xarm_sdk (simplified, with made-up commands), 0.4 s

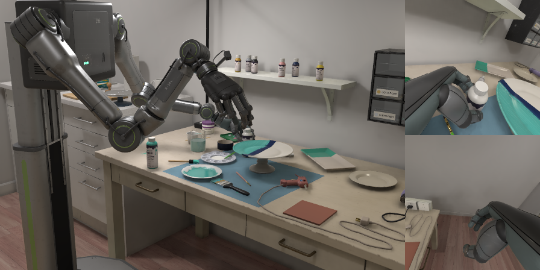R 731 -228 374, 32 13 -94, 63 -77 10, 44, tips 17 25 148, 28 87 149, 7 87 149, -12 48 78, -25 47 71. L 631 564 80, 58 -46 -67, -64 -77 -2, 40, tips 18 -22 149, 30 -79 149, 8 -81 150, -12 -51 66, -26 -50 60. Camera 945 -1460 682, -25 93 -27, 97 26 0
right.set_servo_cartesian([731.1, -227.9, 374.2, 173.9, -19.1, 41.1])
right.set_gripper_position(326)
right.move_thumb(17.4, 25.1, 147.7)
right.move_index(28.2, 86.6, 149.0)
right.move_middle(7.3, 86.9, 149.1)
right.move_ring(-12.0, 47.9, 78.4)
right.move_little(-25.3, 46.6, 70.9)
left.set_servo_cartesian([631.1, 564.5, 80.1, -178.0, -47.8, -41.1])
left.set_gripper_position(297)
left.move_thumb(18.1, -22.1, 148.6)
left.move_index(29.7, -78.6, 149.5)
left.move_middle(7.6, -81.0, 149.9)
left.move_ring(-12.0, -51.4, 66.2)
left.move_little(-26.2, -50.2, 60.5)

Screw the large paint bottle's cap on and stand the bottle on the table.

right.set_servo_cartesian([731.0, -227.8, 374.2, 173.9, -19.1, 41.1])
right.set_gripper_position(329)
right.move_thumb(17.5, 24.9, 147.8)
right.move_index(27.8, 87.1, 149.2)
right.move_middle(6.8, 86.5, 149.0)
right.move_ring(-12.1, 48.5, 77.5)
right.move_little(-24.9, 46.6, 70.9)
left.set_servo_cartesian([631.2, 564.4, 79.6, -177.9, -47.8, -41.1])
left.set_gripper_position(317)
left.move_thumb(18.0, -20.1, 148.9)
left.move_index(29.8, -79.6, 149.5)
left.move_middle(7.6, -82.1, 149.8)
left.move_ring(-12.1, -51.7, 65.9)
left.move_little(-25.4, -49.4, 61.1)
